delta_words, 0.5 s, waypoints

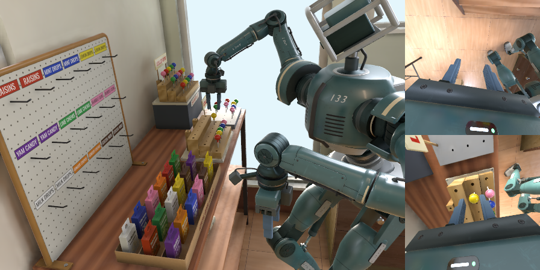R 4 536 1375, -5 100 0, 97 5 -23, 33. L 121 562 625, 0 100 0, 42 0 91, 53. Base. Camera 686, -4 44 90, 100 9 0

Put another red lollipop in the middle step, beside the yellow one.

R right 24 down 9 away 155 tipright 2 L right 0 B500500500
